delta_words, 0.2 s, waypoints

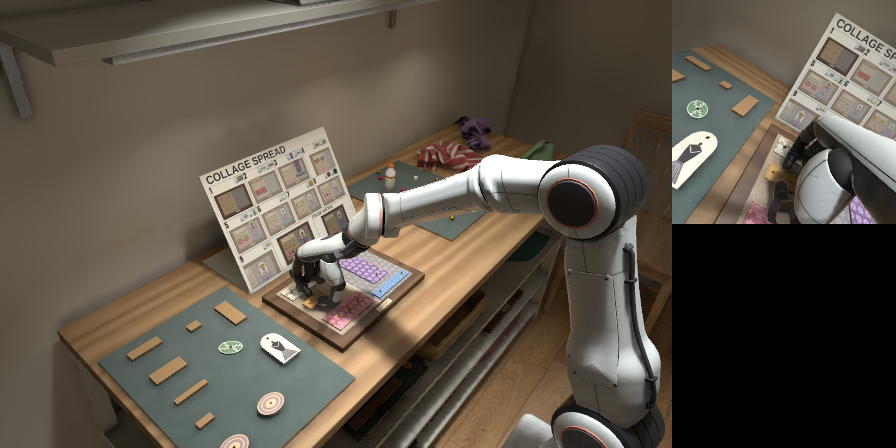R -27 761 851, -6 99 -13, -76 4 65, 9, tips 24 44 155, 25 85 156, 9 64 89, -14 61 79, -31 59 72. Base. Camera 790, 1 54 84, 100 -3 0

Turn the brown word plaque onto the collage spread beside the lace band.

R right 1 down 3 close 9t501507497i501494497m500500500r500500500l501500500 B500500500
